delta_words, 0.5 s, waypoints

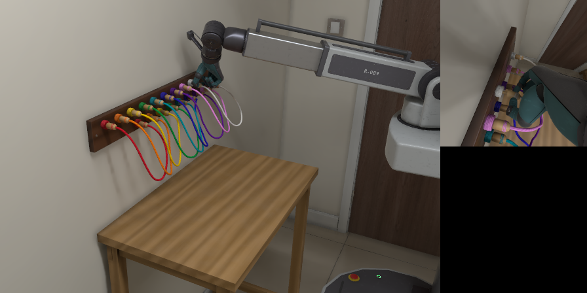R -72 476 1527, -53 85 0, 54 33 77, 0, tips 15 35 105, 19 59 104, 7 32 69, -7 29 64, -17 31 56. Base. Camera 784, 0 42 91, 100 -1 0

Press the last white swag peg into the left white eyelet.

R left 2 up 1 away 1 tipaway 0t504525482i506477481m500500500r500500498l501500501 B500500500
